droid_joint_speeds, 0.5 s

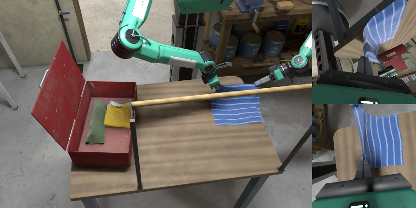R joints 77 24 -118 113 -116 39 8, 397 24 104, -6 43 -90, 100 0 -7, 2. L joints 63 67 -110 106 138 -37 34, 395 242 95, -12 -78 -62, 70 -50 50, 2. Torso joints 809. Base. Camera 1270 -420 1091, -63 10 -77, 16 99 0

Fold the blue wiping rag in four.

[0.08, 0.00, 0.03, -0.19, 0.68, -0.03, -0.57, 0.97, 0.29, -0.10, -0.19, -0.04, 0.00, 0.00, 0.79, 0.97, -0.001, 0.000, 0.000, 0.000]
